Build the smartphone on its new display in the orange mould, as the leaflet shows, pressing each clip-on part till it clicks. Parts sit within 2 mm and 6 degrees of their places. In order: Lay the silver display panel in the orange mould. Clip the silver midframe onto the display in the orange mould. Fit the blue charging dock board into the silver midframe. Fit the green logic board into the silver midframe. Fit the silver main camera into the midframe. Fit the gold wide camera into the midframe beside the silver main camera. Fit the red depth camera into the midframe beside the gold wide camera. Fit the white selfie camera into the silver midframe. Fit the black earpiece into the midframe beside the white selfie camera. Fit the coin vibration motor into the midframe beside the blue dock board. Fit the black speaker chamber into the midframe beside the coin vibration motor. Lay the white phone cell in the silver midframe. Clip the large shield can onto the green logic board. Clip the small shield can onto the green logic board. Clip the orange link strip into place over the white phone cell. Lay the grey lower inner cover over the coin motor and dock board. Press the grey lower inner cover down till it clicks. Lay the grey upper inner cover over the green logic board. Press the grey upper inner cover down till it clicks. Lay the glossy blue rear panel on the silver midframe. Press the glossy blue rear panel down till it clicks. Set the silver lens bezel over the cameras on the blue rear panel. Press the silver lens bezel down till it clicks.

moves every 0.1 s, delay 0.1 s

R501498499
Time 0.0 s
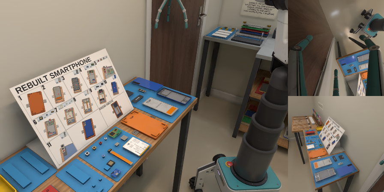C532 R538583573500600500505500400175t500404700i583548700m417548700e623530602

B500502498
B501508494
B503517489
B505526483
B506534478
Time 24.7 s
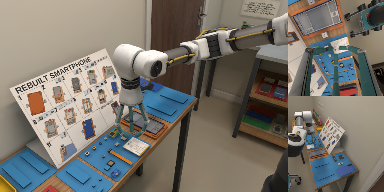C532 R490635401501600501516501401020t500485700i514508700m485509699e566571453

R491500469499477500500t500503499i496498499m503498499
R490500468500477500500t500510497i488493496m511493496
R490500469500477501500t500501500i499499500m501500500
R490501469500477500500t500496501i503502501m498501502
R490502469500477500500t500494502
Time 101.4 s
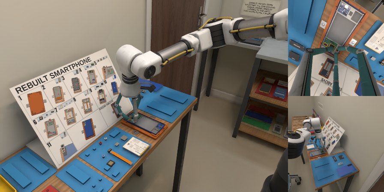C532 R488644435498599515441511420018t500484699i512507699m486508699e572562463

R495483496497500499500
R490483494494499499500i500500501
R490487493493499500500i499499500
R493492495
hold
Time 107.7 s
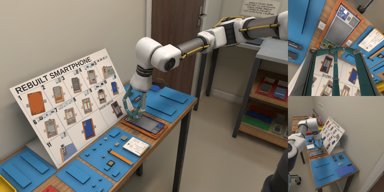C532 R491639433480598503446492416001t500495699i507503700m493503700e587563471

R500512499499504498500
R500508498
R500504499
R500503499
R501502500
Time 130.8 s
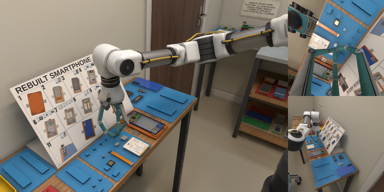C532 R477637407502600494418506557005t500495697i511503699m491501699e560571447

R521500560499500504500
R521503559499499504500e539495531
R520504556499499504500
R517504547
R513503535500500502500
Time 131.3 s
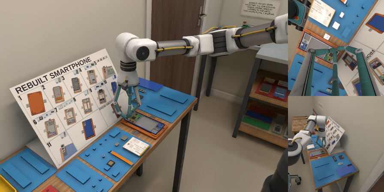C532 R486638434496600492418501557005t500495697i511503699m491501699e578570462

R508501520
hold
hold
hold
R500505499502499500500
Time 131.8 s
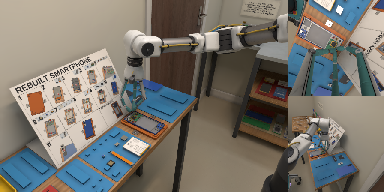C532 R489639444494599491418500557005t500495697i511503699m491501699e584570466

R499511499504498501500
R500512498
R500508498502498500500
R500504499
R500503499
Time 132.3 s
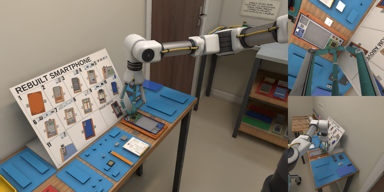C532 R489643444494600495416498555005t500495697i511503699m491501699e584571465

R501501498
R503500497
R503499499
R503499500
R501499500500500497500
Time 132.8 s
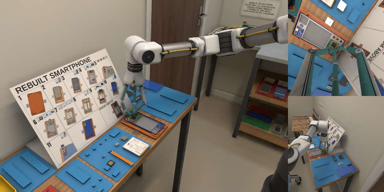C532 R489644444494600495416498554005t500495697i511503699m491501699e584572465

R499499499500500494500
R497499499499500492500
R497499499499501491500
R497499499499500491500
R497499499499500491500
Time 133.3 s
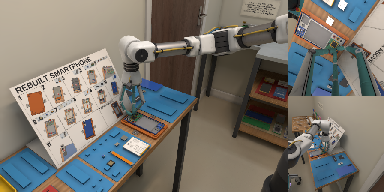C532 R489644445502600494416505555005t500495697i511503699m491502699e579570463

R497499499499500492500
R498499499500500492500
R499499499500500495500
hold
hold
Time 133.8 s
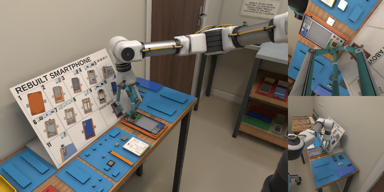C532 R489644445515599492418516554005t500495697i511502699m491501699e570568458

hold
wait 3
R501500499
hold
hold
Rt500499500i490499497m509499497
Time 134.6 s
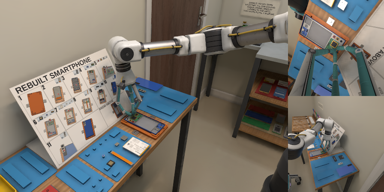C532 R489644445515599492418517554005t500495697i511502699m491501699e570568458

Rt500494502i496502499m503502499
Rt500489502i502506500m496506500
Rt500489502i505507501m494508501
Rt500493501i506507501m493507501
Ri506507502m492507502
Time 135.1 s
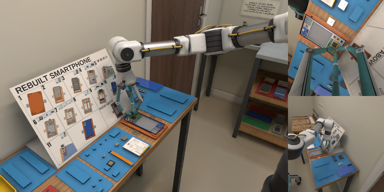C532 R489644444515599492418517554013t500484699i511504698m490504698e570568458

R499496500i506507502m492508502
R498489501501500501500i506508502m492508502
R496483503502501503500i506508502m493508502
R494481506503501507500i504507502m496506502
R494485506503501507500i499499500m502498500
